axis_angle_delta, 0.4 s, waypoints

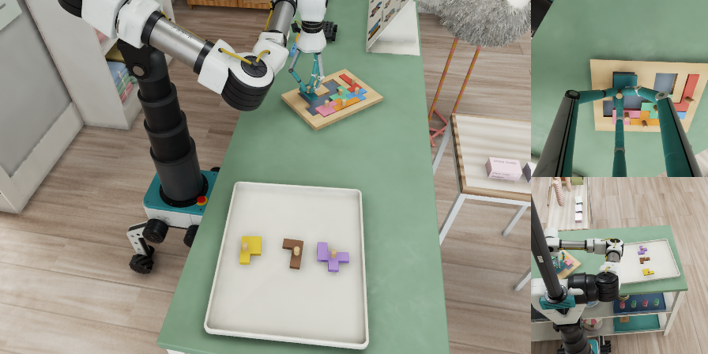R 475 92 874, 0 1 -100, 97 25 0, 7, tips 0 -10 198, 8 5 198, -8 5 198. Base. Camera 572 -977 1660, -15 65 -75, 98 19 -3

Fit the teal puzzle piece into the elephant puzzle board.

position: -0.1 -0.1 -0.4; rotation: 0.34 -0.81 0.47 0.1; gripper: 1.5; thumb: 0.0 1.7 -0.6; index: -2.3 -1.4 -1.1; middle: 2.3 -1.5 -1.2
base: 0.0 0.0 0.0
